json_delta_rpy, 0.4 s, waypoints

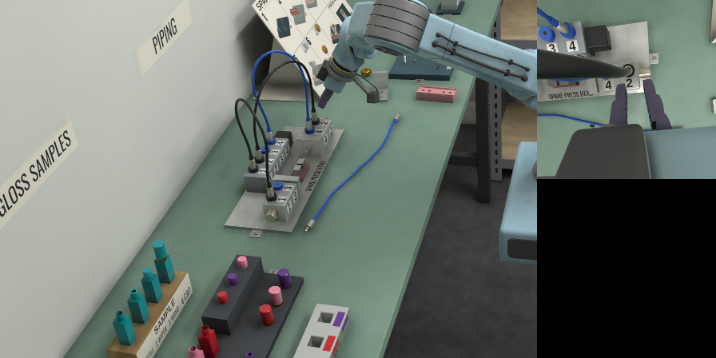R 614 -99 912, 53 -1 -85, 8 -100 6, 21. Base. Camera -4 1584 1901, 35 -76 -55, -93 -33 -15

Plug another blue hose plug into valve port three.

{"arm": {"position": {"x": -34.8, "y": -15.2, "z": -13.8}, "rotation": {"roll": -12.5, "pitch": 16.7, "yaw": 12.6}}, "base": {"forward": 0.0, "left": 0.1, "turn_left": 0.0}}
